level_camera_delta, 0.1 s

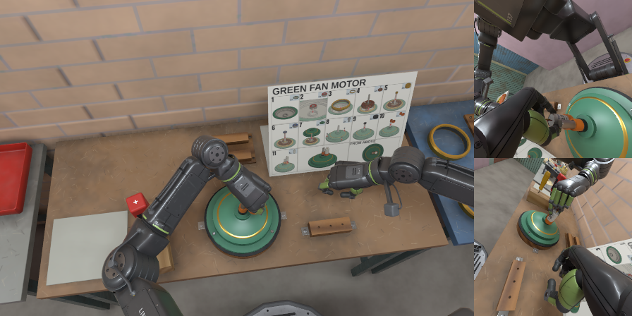R 264 883 345, 0 100 -1, -97 0 23, 7, tips 18 31 106, 18 63 108, 7 43 74, -9 40 66, -21 39 60. L 44 863 312, 23 96 17, -68 3 73, 10, tips 13 -30 123, 15 -63 125, 7 -46 62, -10 -43 56, -22 -42 51. Base. Camera 1799, 0 89 46, 100 0 0

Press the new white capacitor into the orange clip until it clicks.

R500500501500500500501t500500500i500501500m500500500r500500499l499500500 L500513499499500500490t506470489i506530486m500501501r500500500l500500500 B500500500
